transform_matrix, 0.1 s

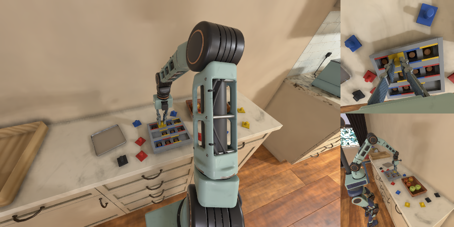R 533 -4 70, 0 8 -100, 0 -100 -8, 18. Base. Camera 0 110 637, 70 -22 -68, -30 -95 0
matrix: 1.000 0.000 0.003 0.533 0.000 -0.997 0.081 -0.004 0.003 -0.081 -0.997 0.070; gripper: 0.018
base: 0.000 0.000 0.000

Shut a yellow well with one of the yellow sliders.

matrix: 1.000 0.001 0.007 0.534 0.000 -0.999 0.039 -0.003 0.007 -0.039 -0.999 0.065; gripper: 0.010
